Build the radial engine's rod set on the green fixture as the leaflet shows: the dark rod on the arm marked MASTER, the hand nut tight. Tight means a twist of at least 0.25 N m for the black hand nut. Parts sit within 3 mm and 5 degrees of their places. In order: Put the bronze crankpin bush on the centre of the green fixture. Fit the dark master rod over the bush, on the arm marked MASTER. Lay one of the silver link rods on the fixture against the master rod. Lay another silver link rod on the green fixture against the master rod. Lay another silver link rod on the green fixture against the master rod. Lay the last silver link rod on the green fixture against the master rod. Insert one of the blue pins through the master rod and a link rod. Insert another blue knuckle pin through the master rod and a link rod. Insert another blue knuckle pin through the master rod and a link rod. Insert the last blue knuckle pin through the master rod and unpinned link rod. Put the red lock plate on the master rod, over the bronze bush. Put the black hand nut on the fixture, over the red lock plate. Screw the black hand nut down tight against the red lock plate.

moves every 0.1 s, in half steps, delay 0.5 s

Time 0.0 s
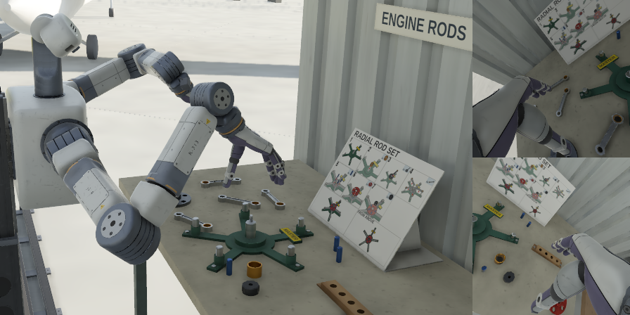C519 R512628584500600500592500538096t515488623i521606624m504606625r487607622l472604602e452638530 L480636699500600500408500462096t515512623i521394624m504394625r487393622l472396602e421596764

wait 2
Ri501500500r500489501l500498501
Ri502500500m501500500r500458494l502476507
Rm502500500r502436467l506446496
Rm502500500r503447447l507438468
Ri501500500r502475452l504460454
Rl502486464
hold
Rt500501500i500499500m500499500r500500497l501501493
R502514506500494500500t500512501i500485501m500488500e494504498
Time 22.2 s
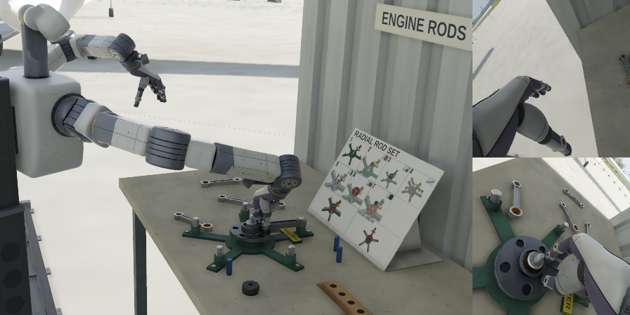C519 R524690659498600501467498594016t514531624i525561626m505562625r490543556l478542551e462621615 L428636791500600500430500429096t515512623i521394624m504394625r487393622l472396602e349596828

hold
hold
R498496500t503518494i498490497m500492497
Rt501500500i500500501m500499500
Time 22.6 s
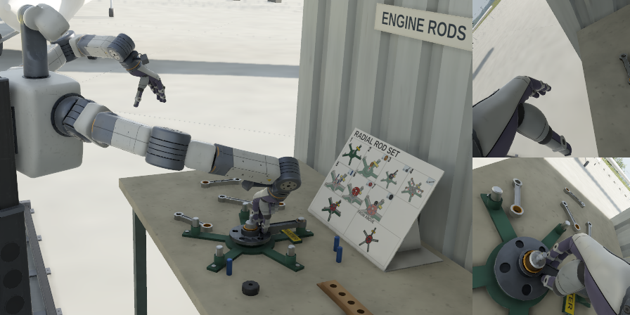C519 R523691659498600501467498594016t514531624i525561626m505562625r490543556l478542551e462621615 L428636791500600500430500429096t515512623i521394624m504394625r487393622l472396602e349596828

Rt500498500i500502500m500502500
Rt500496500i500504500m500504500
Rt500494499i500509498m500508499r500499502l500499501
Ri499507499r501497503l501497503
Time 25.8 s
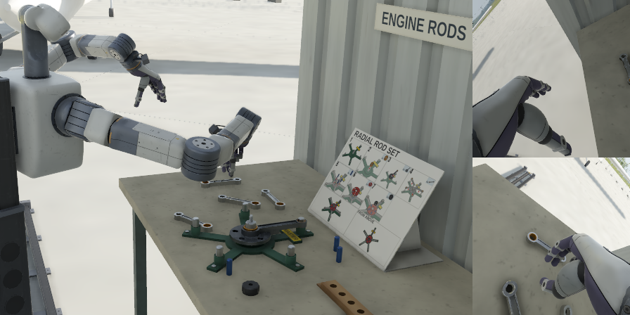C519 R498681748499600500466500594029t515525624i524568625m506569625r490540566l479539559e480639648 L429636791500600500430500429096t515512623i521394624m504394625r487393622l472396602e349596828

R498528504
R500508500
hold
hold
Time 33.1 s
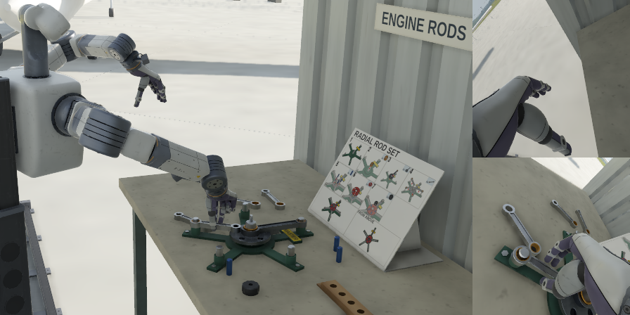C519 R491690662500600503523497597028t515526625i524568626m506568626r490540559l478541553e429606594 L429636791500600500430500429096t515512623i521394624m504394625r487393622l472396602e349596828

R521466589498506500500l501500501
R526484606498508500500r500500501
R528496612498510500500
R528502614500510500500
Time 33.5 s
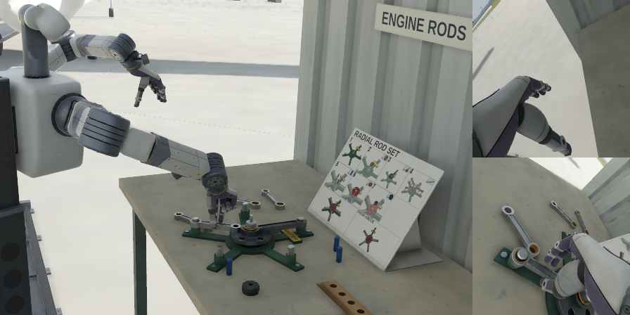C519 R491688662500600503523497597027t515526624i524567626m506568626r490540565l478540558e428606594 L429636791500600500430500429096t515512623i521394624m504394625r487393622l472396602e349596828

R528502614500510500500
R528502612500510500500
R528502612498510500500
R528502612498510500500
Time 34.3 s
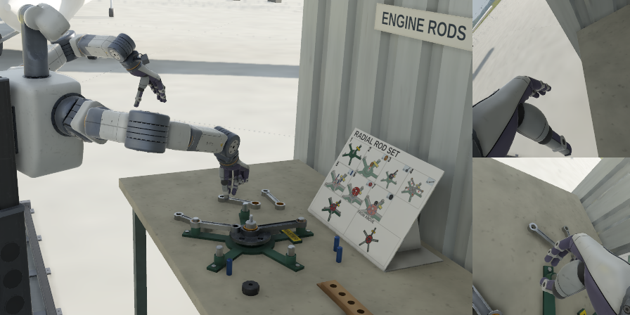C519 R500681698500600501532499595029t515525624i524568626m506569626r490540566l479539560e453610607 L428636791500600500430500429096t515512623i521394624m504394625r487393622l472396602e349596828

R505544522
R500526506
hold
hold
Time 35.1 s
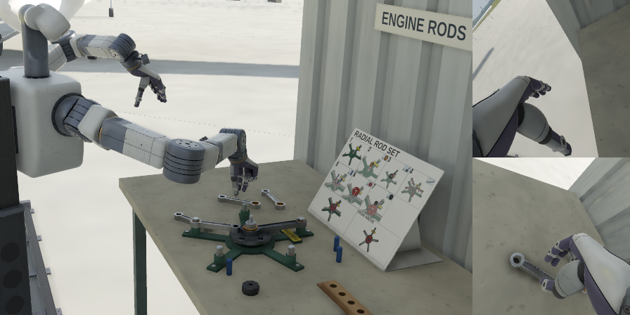C519 R507690726500600500540500592029t515525624i524568626m506569626r490540566l479539560e471633627 L429636791500600500430500429096t515512623i521394624m504394625r487393622l472396602e349596828

R500542500t500505500i500493500m500494500
R500528500
R500512500t500505500i500493499m500494499
R500502500t500505500i500493499m500494499
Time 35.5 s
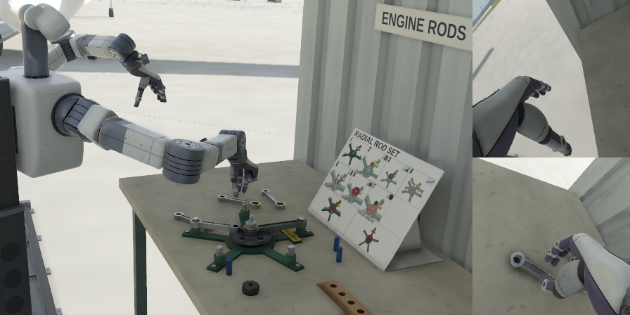C519 R508692726500600500540500592029t515525624i524568626m506569626r490540566l479539560e471633627 L429636791500600500430500429096t515512623i521394624m504394625r487393622l472396602e349596828

Rt500504500i500495500m500494500
Rt500504500i500499500
Rt500502500i499498500m500500499
Rt501508497i499496498m500498498r500500499l500500499
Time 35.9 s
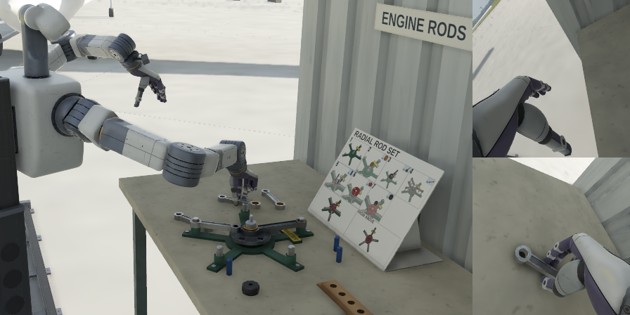C519 R508699726500600500540500592019t515529624i524563626m506564626r490540566l479539560e471636627 L429636791500600500430500429096t515512623i521394624m504394625r487393622l472396602e349596828

Rt502515495i498492497m499495497r500500497l500500497
Rt502518494i498491497m499492497
Rr500500497
Ri499491497r500500497l501501498
R500484498l501501498
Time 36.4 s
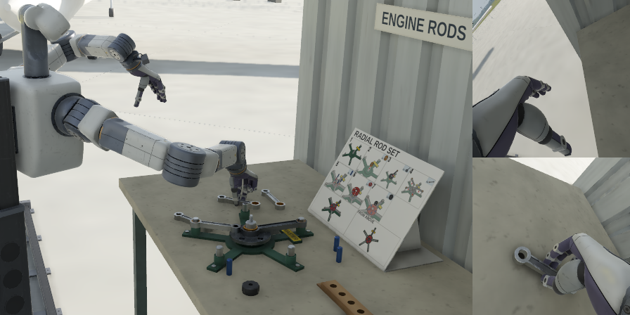C519 R507699726500600500540500592014t515531625i524560626m507560625r490540566l479539560e471636627 L429636791500600500430500429096t515512623i521394624m504394625r487393622l472396602e349596828

R500458498r500500497l501501498
R502434492500490498500r500500497l500500498
R503428484500476498500
R501444472500464500500r500501497l500500498
R504466468500458500500
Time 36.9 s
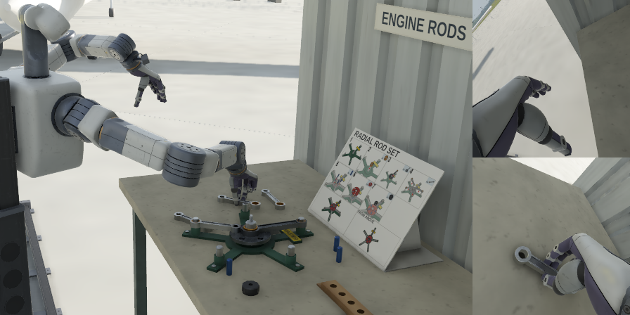C519 R507699726500600500540500592011t515533624i523559626m506559625r490540562l479540556e471636627 L429636791500600500430500429096t515512623i521394624m504394625r487393622l472396602e349596828

R504484466500456502500
R506488466500456500500r499501499l500501499
R504488466500456500500
R504488468500456500500
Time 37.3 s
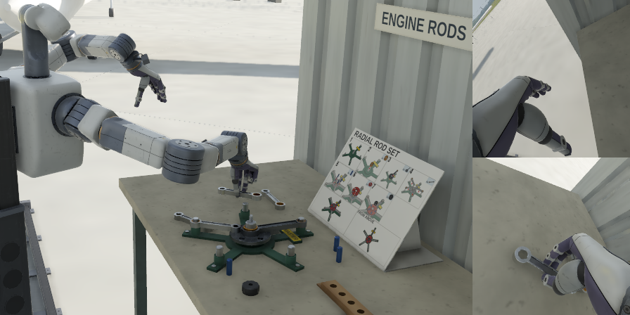C519 R508690724501600500534500594011t515533624i524559626m506559625r490540559l479540554e470632625 L429636791500600500430500429096t515512623i521394624m504394625r487393622l472396602e349596828

R504488468500456500500t501517495r500501499l500501499
R504490468498458500500
R504490466498458500500
R504488466500456500500
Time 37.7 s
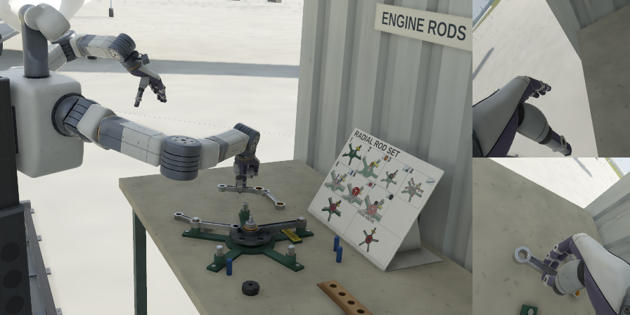C519 R509685718500600500506500600011t515533624i524559626m506559625r490541557l479541552e469630623 L429636791500600500430500429096t515512623i521394624m504394625r487393622l472396602e349596828

R504488466500456500500
R504490466500456500500
R504490468498458500500
R504488468498456500500
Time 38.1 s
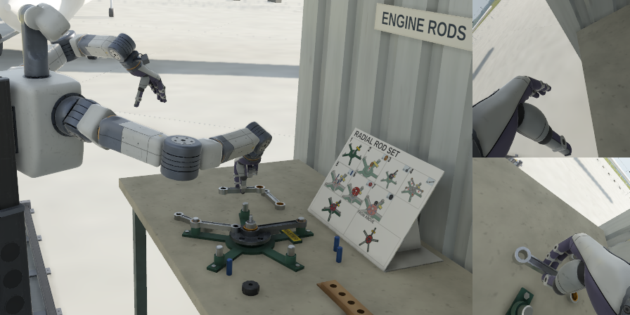C519 R509683712500600500478500598011t514533624i524559626m506559625r490542556l478542551e469630624 L429636791500600500430500429096t515512623i521394624m504394625r487393622l472396602e349596828

R504488468498456500500
R504488466500458500500
R504488466500458500500
R504488466498456500500e511498519
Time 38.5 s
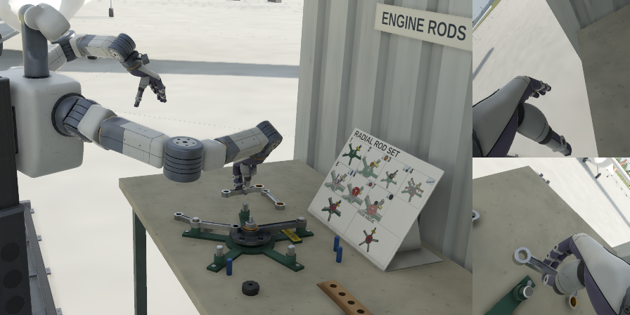C519 R510681705500600500451500587011t514533624i524559626m506559625r490542556l478542551e470632626 L429636791500600500430500429096t515512623i521394624m504394625r487393622l472396602e349596828

R504490468498456502500e511500521
R504488468498458502500
R504488468500458500500
R504488466500458500500
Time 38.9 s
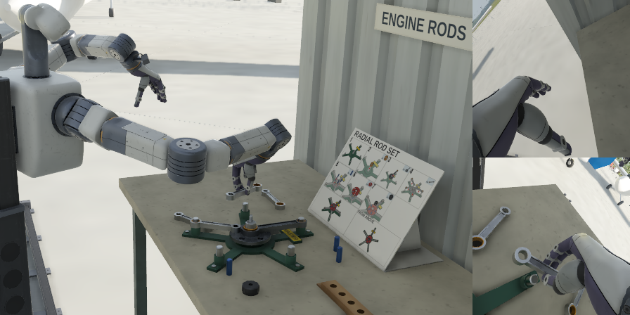C519 R511679699501600500428500570011t514533624i524559626m506559625r490542556l478542551e472634630 L429636791500600500430500429096t515512623i521394624m504394625r487393622l472396602e349596828

R504488466500458500500e507496512
R504490470498460500500e508476508
R503494472498460500500e506454502
R504500468498460500500e506448500
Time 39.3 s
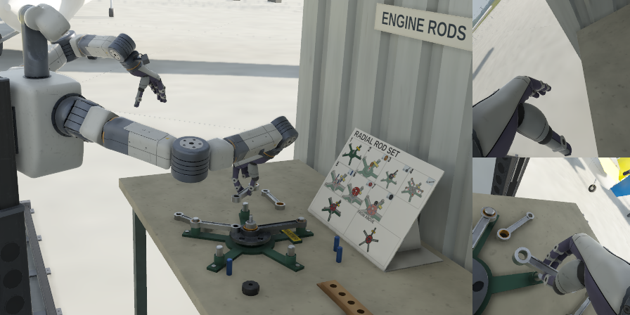C519 R511677692500600500411500546011t514533624i524559626m506559625r490542556l478542551e474634633 L429636791500600500430500429096t515512623i521394624m504394625r487393622l472396602e349596828

R502514470500464500500e502462498
R501538478500474500500e504482502
R501552490500486500500
R500538496
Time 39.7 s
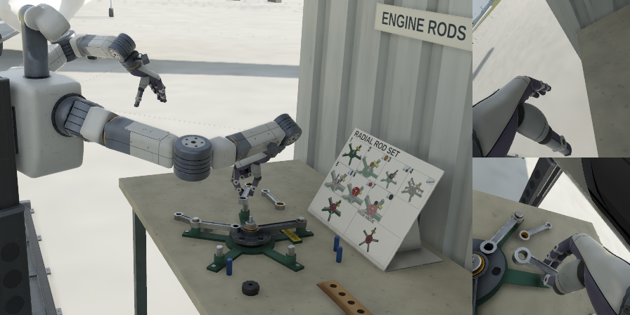C519 R512676686500600500402500520011t514533624i524559626m506559625r490542556l478542551e476633635 L429636790500600500430500429096t515512623i521394624m504394625r487393622l472396602e349596828

hold
hold
hold
hold
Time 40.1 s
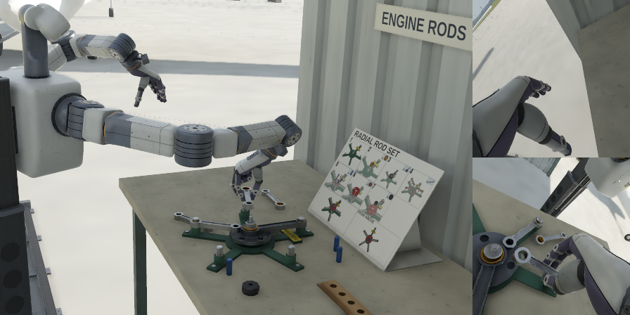C519 R513678681500600500400500497011t514533624i524558626m506559625r490542556l478542551e476625635 L429636791500600500430500429096t515512623i521394624m504394625r487393622l472396602e349596828

hold
R502500502502502500500
R502504502502504502500
R502510502504504502500
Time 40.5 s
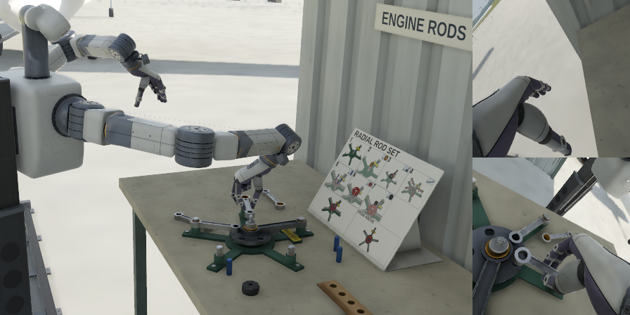C519 R513683680500600500400500494011t514533624i524558626m506559625r490542556l478542551e477626636 L429636791500600500430500429096t515512623i521394624m504394625r487393622l472396602e349596828

R500516502t503516494m500492496r500501500
R500520500
R498522500
R500524500
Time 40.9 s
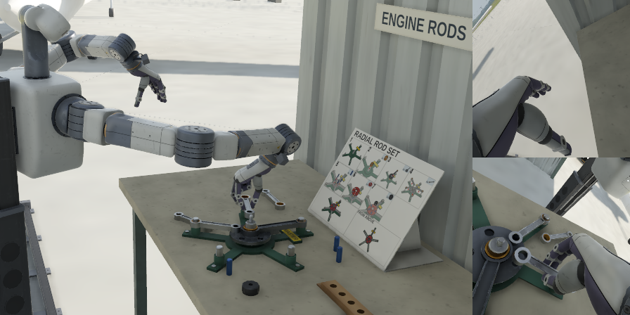C519 R513683680500600500400500495011t514533624i524558626m506559625r490542556l478542551e477626636 L429636791500600500430500429096t515512623i521394624m504394625r487393622l472396602e349596828

R500524502
R500516500
hold
hold
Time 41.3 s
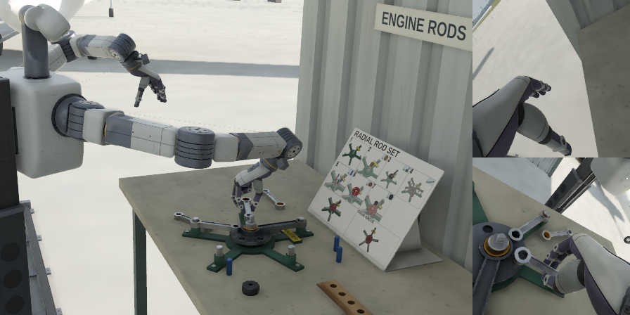C519 R513686681499600502400499497011t515533624i524558626m506559625r490543556l478542551e477627636 L429636791500600500430500429096t515512623i521394624m504394625r487393622l472396602e349596828

Rt501512497i499493498m499494498
Rt500504499i500498499m500498499
Rt500499500i500501500m500501500
Rt500497500i500503500m500503500
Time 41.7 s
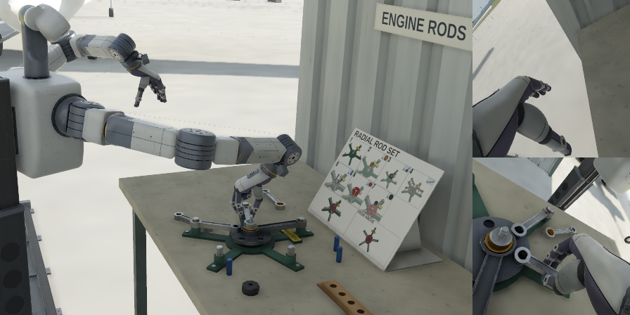C519 R513691681499600502400499496011t515533624i524558625m506559625r490543556l478542551e477628637 L429636791500600500430500429096t515512623i521394624m504394625r487393622l472396602e349596828

Rt500495500i500505500m500505500
Rt500494500i500509500m500507500r500498503l501498502
Rt500497500i500507500r500499503l500499503
Ri499504500m500503500r500498506l500499504
Rl500499503
R500486500l501497504
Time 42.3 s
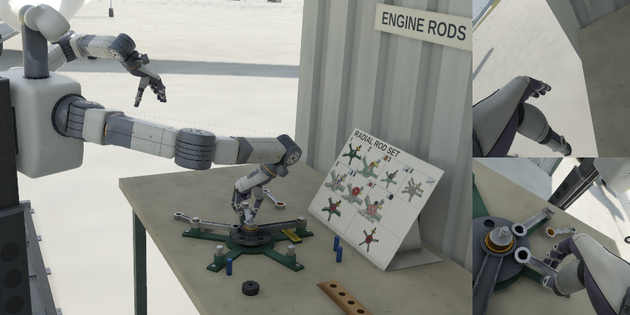C519 R513691681499600502400499496016t515530624i524560626m506561625r490543556l478542551e477628637 L429636791500600500430500429096t515512623i521394624m504394625r487393622l472396602e349596828

R500458500i500499500r500500502l501498503
R500436500r500500502l501499504
R498428500r500500502l500500502
R500430500r500500502e500476496
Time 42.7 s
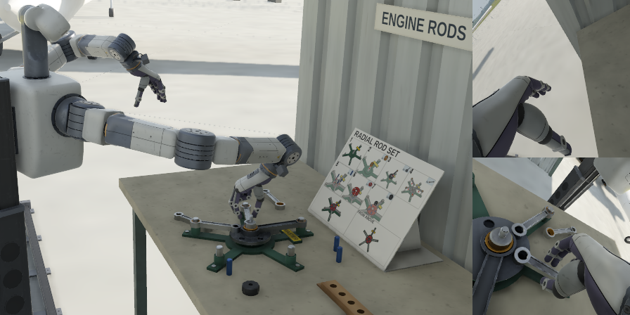C519 R513691681499600502400499496027t514526624i524568626m506567625r490541561l478541554e477628637 L429636791500600500430500429096t515512623i521394624m504394625r487393622l472396602e349596828

R500430500e500456500 Le500498500
R500432502e500442504
R500446500e498448502
R500472500
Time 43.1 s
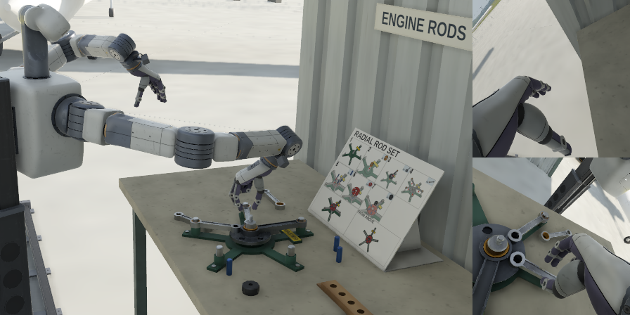C519 R513683681499600502400500496026t515526624i524567626m506567625r490541564l479538559e477627636 L429636791500600500430500429096t515512623i521394624m504394625r487393622l472396602e349596828

hold
hold
hold
B500499499
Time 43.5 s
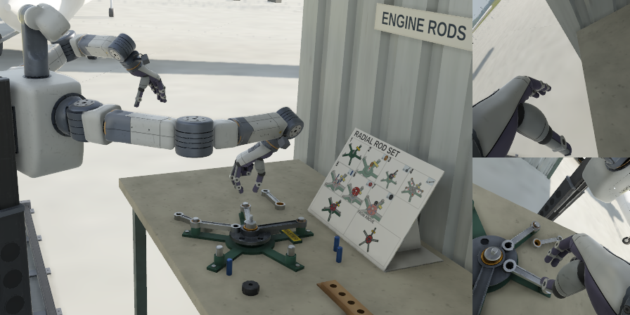C519 R513669681499600502400499496026t515526624i524567626m506567625r490541565l478538559e476619635 L429636791500600500430500429096t515512623i521394624m504394625r487393622l472396602e349596828

B497493493
B492482482
B487469469
B484458457
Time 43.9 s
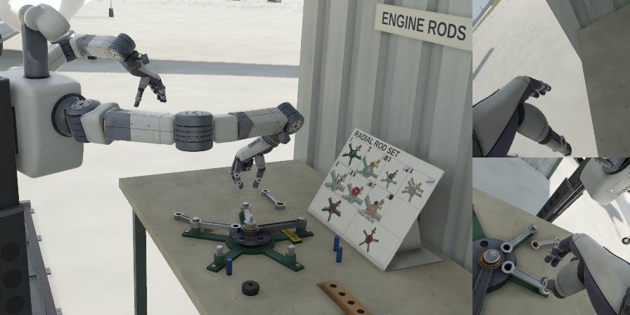C519 R513667681499600502400499496026t515526624i524567626m506567625r490541565l478538559e476616635 L429636791500600500430500429096t515512623i521394624m504394625r487393622l472396602e349596828

B481448449
B481441443
B482438440
B485437439
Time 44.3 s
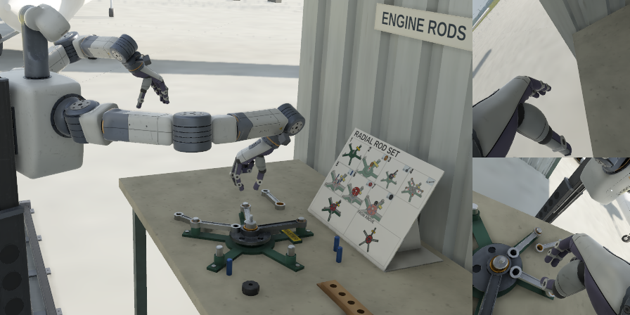C519 R514667672500600501400500500026t514526624i524567626m506567625r490541565l478538559e476616629 L433636785500600499427500431096t515512623i521394624m504394625r487393622l472396602e353596825

B489440442
B492446449
B495455457
B498467468
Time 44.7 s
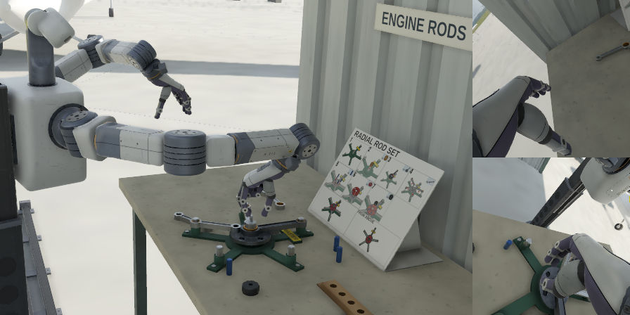C519 R518667624500600502401499515026t515526624i524567626m506567625r490541565l478538559e474616592 L455636748500600500418500443096t515512623i521394624m504394625r487393622l472396602e379596803

B499480480
B500492491
hold
hold
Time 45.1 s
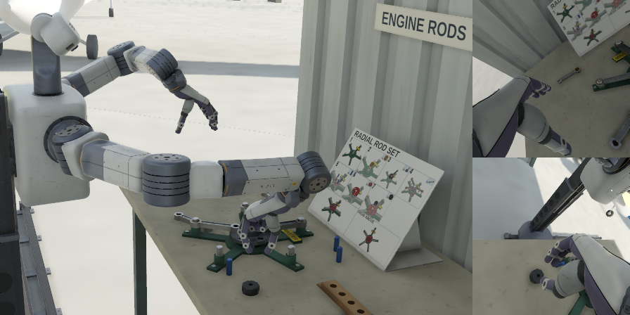C519 R518668575500600503405499531026t515526624i524567626m506567625r490541565l478538559e467616550 L476636707500600501410500457096t515512623i521394624m504394625r487393622l472396602e410596774

hold
hold
hold
hold
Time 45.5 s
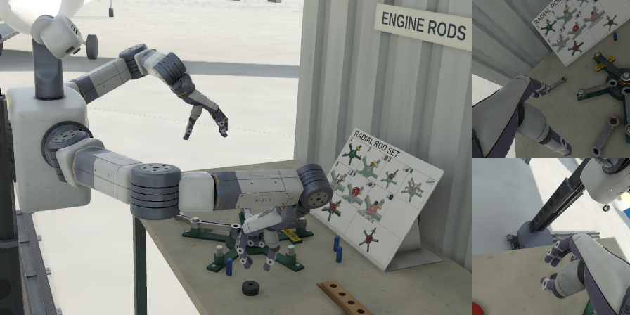C519 R516668561500600502407499536026t515526624i524567626m506567625r490541565l478538559e464616534 L481636695500600501407500462096t515512623i521394624m504394625r487393622l472396602e422596761

hold
hold
hold
hold
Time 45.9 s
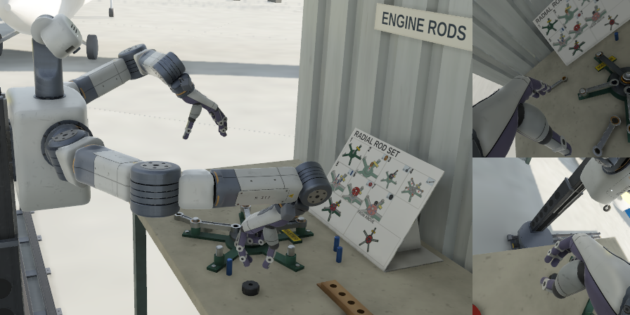C519 R516667562500600502407499536026t515526624i524567626m506567625r490541565l478538559e464616535 L481636696500600500408500462096t515512623i521394624m504394625r487393622l472396602e422596762

L491502522500498500500
L477504549500494500500
L464506578500490500500
L455508596500488500500
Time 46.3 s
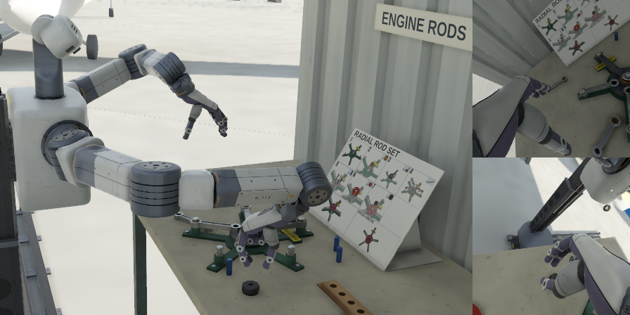C519 R516667562500600502407499536026t515526624i524567626m506567625r490541565l478538559e464616535 L481636696500600500408500462096t515512623i521394624m504394625r487393622l472396602e422596762

L452508604500486500500
L452508606500486500500
L452508606500486500500
L452510606500486502500
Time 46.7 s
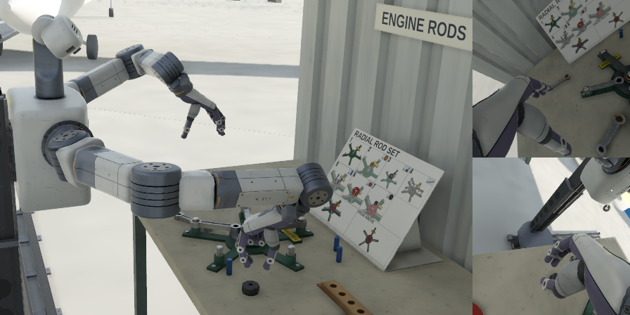C519 R516668562500600502407499536026t515526624i524567626m506567625r490541565l478538559e464616534 L478636701500600500408500460096t515512623i521394624m504394625r487393622l472396602e419597765

L450510604500486502500
L452508604500486500500
L452508606502486500500
L452508604502486500500e395524518
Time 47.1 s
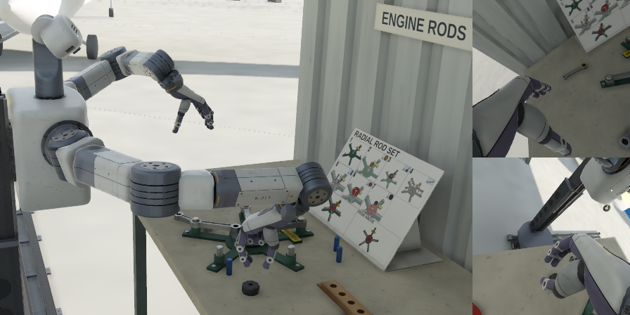C519 R516667562500600502407499536026t515526624i524567626m506567625r490541565l478538559e464616535 L469638721500600500412500452096t515512623i521394624m504394625r487393622l472396602e403601777

L452510606500486500500
L450508606500486500500
L452508606500486500500
L452508604500486500500
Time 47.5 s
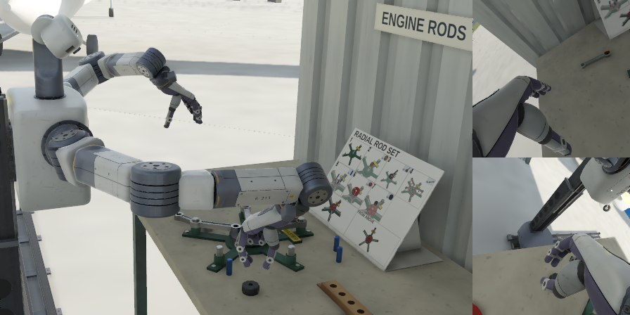C519 R516667562500600502407499536026t515526624i524567626m506567625r490541565l478538559e464616534 L460639742500600499417500444096t515512623i521394624m504394625r487393622l472396602e383607785

L452510604500486500500
L452510604502488500500
L455520600502488500500
L457532590502488500500
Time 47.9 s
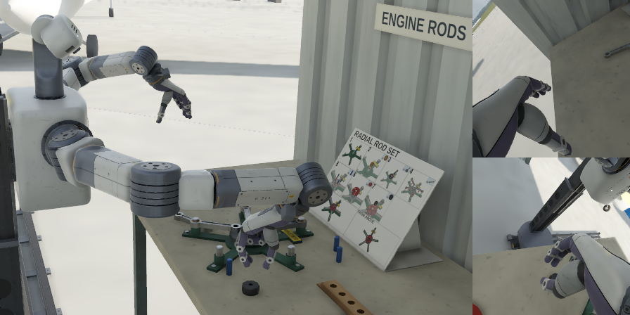C519 R516667562500600502407499536026t515526624i524567626m506567625r490541565l478538559e464616534 L451641762500600500423500436096t515512623i521394624m504394625r487393622l472396602e364613787

L471546563500490500500
L484552533
L495538512
hold
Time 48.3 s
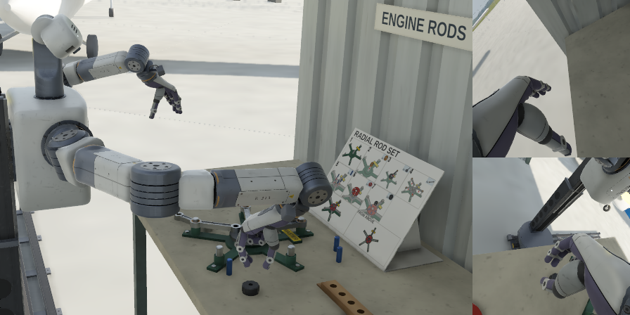C519 R516667562500600502407499536026t515526624i524567626m506567625r490541565l478538559e464616534 L442643782500600500428500430096t515512623i521394624m504394625r487393622l472396602e348618786

hold
hold
hold
hold
